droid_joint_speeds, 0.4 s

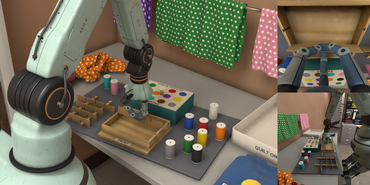R joints -7 29 125 1 17 -65, 388 53 849, 5 3 -100, 34 94 4, 0, tips 0 -6 146, 6 3 146, -9 6 147. Torso joints 286. Base. Camera -447 -712 1603, 64 59 -50, 68 -74 0

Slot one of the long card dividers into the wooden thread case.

[-0.06, 0.06, 0.00, -0.37, -0.07, 0.41, 0.98, 0.000, 0.000, 0.000, 0.000, 0.000, 0.000, 0.000, 0.000, 0.000, 0.000, 0.000, 0.000, 0.000]
